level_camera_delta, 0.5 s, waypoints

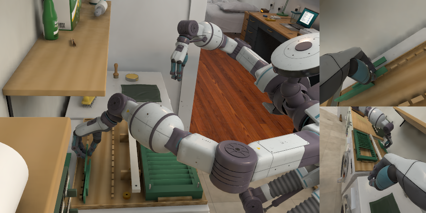R 137 635 1489, 0 100 0, -47 0 -88, 0, tips 22 51 153, 33 64 154, 9 63 154. L -228 760 989, -8 100 -2, 99 9 12, 0, tips 22 -48 153, 30 -68 154, 5 -68 155. Base. Camera 825, 3 48 88, 100 -7 0

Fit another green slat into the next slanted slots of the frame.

R500500500500500500501t500501499i500499500m500499500 L502460502500501500500t503476490i499515493m501510496 B500500500
